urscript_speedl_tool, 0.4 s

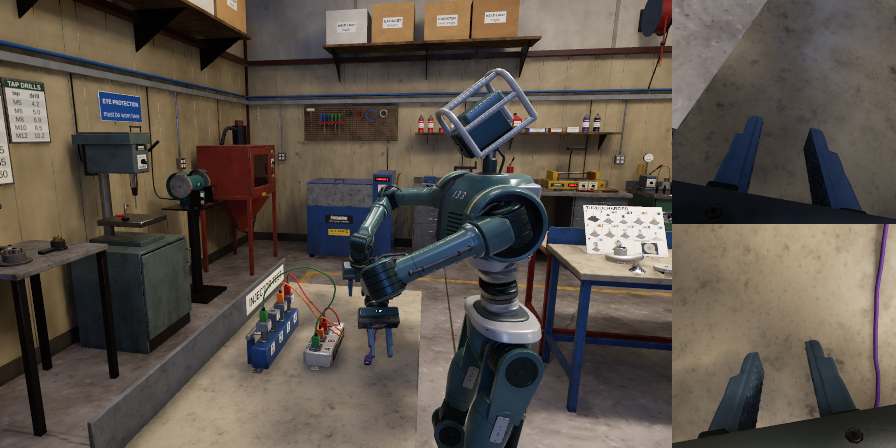R 75 549 1493, -3 95 31, 100 0 9, 35. L 121 563 1071, 4 73 -68, -100 0 -6, 35. Base. Camera 628, 0 20 98, 100 0 0

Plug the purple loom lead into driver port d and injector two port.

speedl(in_tool([0.004, 0.003, 0.018, 0.00, 0.13, -0.03]), a=5) # right
rq_move(174) # right
speedl(in_tool([-0.004, -0.005, 0.016, 0.05, 0.04, -0.06]), a=5) # left
rq_move(174) # left
set_base([0.000, 0.000, 0.000])
